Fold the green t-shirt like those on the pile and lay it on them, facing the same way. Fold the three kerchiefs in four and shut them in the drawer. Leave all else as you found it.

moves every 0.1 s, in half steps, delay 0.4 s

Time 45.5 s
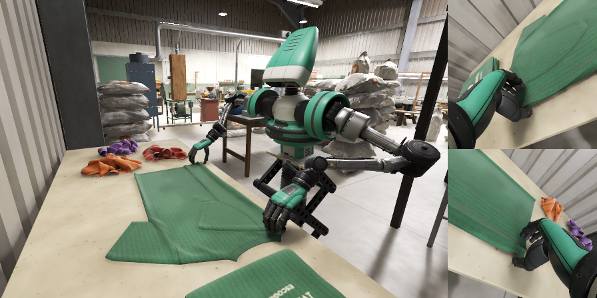C517 R467607531488599493413486454051t515513624i521580625m504580625r488580621l472581609e515530623 L539606395488599493587514547051t515486624i521420625m504420625r488421622l472418609e652557412

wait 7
R500496500 L500496500
R500484500501500498500 L501486498501500498500
R497470501501500496500 L501474498501500496500
R497458501501500496500 L501460496503500497500
R497450501504500495500 L502452494504500495500
R497446503504500495500 L503450493502500494500e493480485
R495446502502500494500 L499448491502500494500e490480481
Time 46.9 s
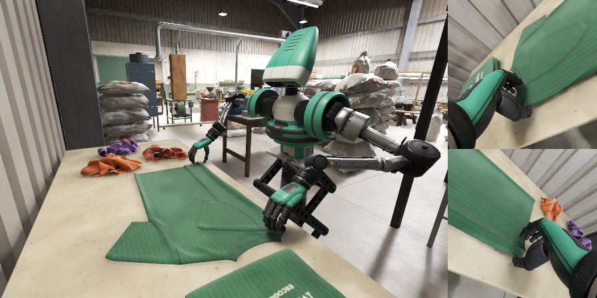C517 R467603531489599494412487453051t515514624i521579626m504579625r488580621l472581609e516528623 L539603395489599493587513547050t515486624i521421625m504420625r488420622l472418609e651557411

R487448499502500494500 L494448487504500495500
R480448497502500494500 L486448480504500495500
R468450494502500494500 L478452473502500494500
R460452491502500494500 L472454468502500494500
R453456489501500496500 L464454465
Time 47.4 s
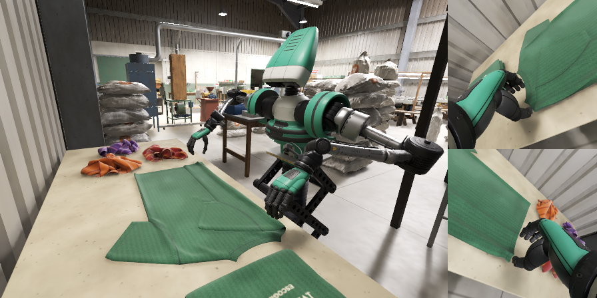C517 R466591532493600496412492453051t515514624i521579626m504579625r488580621l472581609e518524624 L539591393493600496588508547050t515486624i521421625m504420625r488420622l472418609e650554408

R447460486503500497500 L461456462501500496500
R446464486503500497500 L461464462501500496500
R449470487501500496500e460538465 L462470464501500498500
R459478491 L468476471503500499500
R471484493500500500500 L476482478
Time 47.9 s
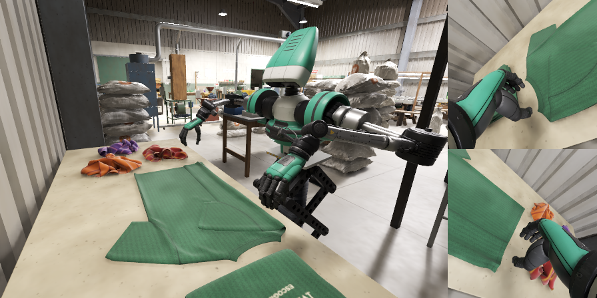C517 R455578530497600498412497453051t515514624i521579626m504579625r488580621l472581609e514529622 L532578385497600498588503547050t515486624i521421625m504420625r488420622l472418609e641543399

R486492497 L490490488500500500500
R496496499
hold
hold
B501500500
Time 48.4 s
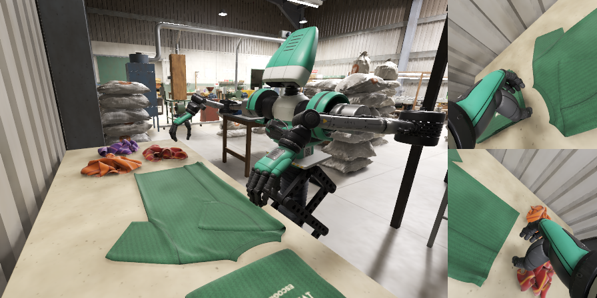C517 R444572527500600499412500453051t515514624i521579626m504579625r488580621l472581609e504539614 L524572377500600500588500547050t515486624i521421625m504420625r488420622l472418609e631529394

B506500500
B515500500
B524500499
B530500499
B534500500
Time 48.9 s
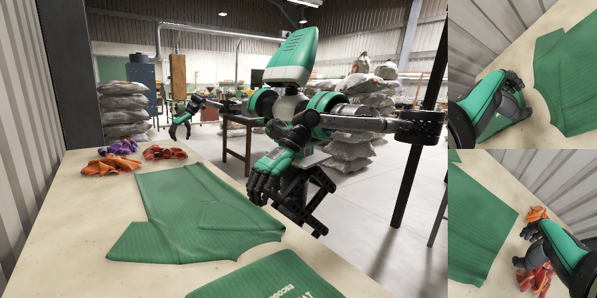C517 R444571527499600499412499453051t515514624i521579626m504579625r488580621l472581609e503540613 L524571377499600500588501547050t515486624i521421625m504420625r488420622l472418609e630528393

B534500500
B531500499
B526500499
B519500500
B510500500
